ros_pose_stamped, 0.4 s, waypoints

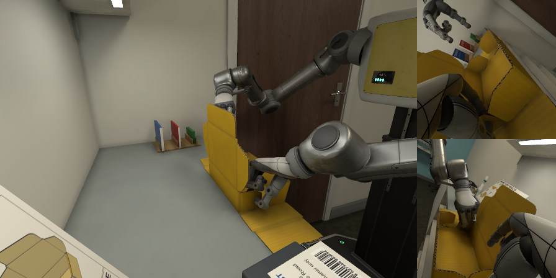R 605 -194 131, 5 31 -95, 49 82 30, 56, tips 11 1 134, 16 99 135, 7 47 80, -11 43 71. L 653 57 27, 43 -7 -90, -13 98 -14, 0, tips 19 -45 122, 20 -58 124, 7 -49 68, -11 -47 60. Base. Camera 892 441 343, -30 -90 -32, -95 32 -2
right_pose: {position: {x: 0.6055, y: -0.1936, z: 0.1308}, orientation: {x: -0.256, y: -0.953, z: -0.159, w: 0.015}}
right_gripper: {position: 0.0556}
right_thumb: {thumb_x: 0.0105, thumb_y: 0.0015, thumb_z: 0.1340}
right_index: {index_x: 0.0159, index_y: 0.0994, index_z: 0.1353}
right_middle: {middle_x: 0.0070, middle_y: 0.0472, middle_z: 0.0801}
right_ring: {ring_x: -0.0107, ring_y: 0.0435, ring_z: 0.0714}
left_pose: {position: {x: 0.6527, y: 0.0568, z: 0.0267}, orientation: {x: -0.080, y: 0.971, z: -0.053, w: 0.218}}
left_gripper: {position: 0.0000}
left_thumb: {thumb_x: 0.0187, thumb_y: -0.0447, thumb_z: 0.1221}
left_index: {index_x: 0.0199, index_y: -0.0579, index_z: 0.1236}
left_middle: {middle_x: 0.0072, middle_y: -0.0486, middle_z: 0.0676}
left_ring: {ring_x: -0.0108, ring_y: -0.0467, ring_z: 0.0605}
base: {forward: 0.0000, left: 0.0000, turn_left: 0.000}

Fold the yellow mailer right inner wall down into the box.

right_pose: {position: {x: 0.6047, y: -0.2539, z: 0.1143}, orientation: {x: -0.391, y: -0.879, z: -0.269, w: 0.056}}
right_gripper: {position: 0.0495}
right_thumb: {thumb_x: 0.0109, thumb_y: 0.0060, thumb_z: 0.1337}
right_index: {index_x: 0.0163, index_y: 0.0934, index_z: 0.1354}
right_middle: {middle_x: 0.0060, middle_y: 0.0472, middle_z: 0.0801}
right_ring: {ring_x: -0.0112, ring_y: 0.0435, ring_z: 0.0718}
left_pose: {position: {x: 0.6525, y: 0.0576, z: 0.0240}, orientation: {x: -0.080, y: 0.971, z: -0.053, w: 0.217}}
left_thumb: {thumb_x: 0.0208, thumb_y: -0.0630, thumb_z: 0.1135}
left_index: {index_x: 0.0229, index_y: -0.0407, index_z: 0.1126}
left_middle: {middle_x: 0.0072, middle_y: -0.0489, middle_z: 0.0677}
left_ring: {ring_x: -0.0108, ring_y: -0.0460, ring_z: 0.0608}
